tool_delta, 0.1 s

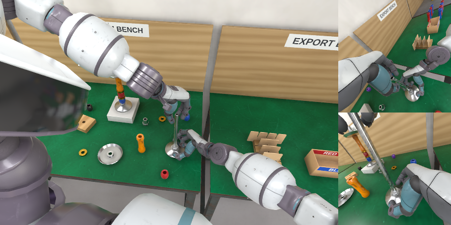R 34 844 583, -77 64 2, 3 1 100, 38, tips 22 18 142, 22 98 144, 9 54 93. L 35 633 577, 1 100 -1, -74 0 -67, 24, tips 21 -36 153, 34 -80 155, 9 -79 154. Base. Camera 865, 1 73 69, 100 -1 0

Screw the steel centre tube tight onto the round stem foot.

R493498506501500500496t494502500i499498500m500500500 L501497501500499454499t500500500i500500500m500500500 B500500500
